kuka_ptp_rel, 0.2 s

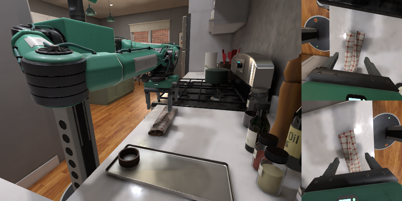R joints 76 28 -84 112 78 -93 -8, 495 -52 97, 1 2 -100, -100 -2 -1, 84. L joints 83 34 -93 116 82 -87 -7, 487 94 96, 0 1 -100, 100 2 0, 84. Torso joints 724. Base. Camera 704 -613 320, -38 87 -30, 92 39 -4

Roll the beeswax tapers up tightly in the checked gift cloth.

R: PTP_REL {A1 -0.59, A2 -0.89, A3 -0.54, A4 -3.55, A5 -0.85, A6 1.10, A7 -2.52}
R: GRIP(77.1)
L: PTP_REL {A1 -0.30, A2 -1.21, A3 -1.12, A4 -3.56, A5 -0.43, A6 1.41, A7 -2.16}
L: GRIP(76.7)
SET_torso({t1 1.7})
